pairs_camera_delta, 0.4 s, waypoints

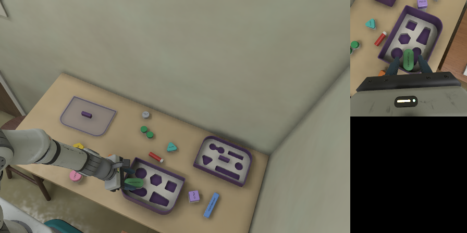R -157 228 1097, 49 40 78, 13 85 -52, 51. Base. Camera 1140, 9 -52 -85

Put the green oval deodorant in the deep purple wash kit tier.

position x=-3 y=+0 z=+4 rotation rx=+0.3 ry=+2.4 rz=+2.1 | base forward=+0 left=+0 turn_left=+0.0
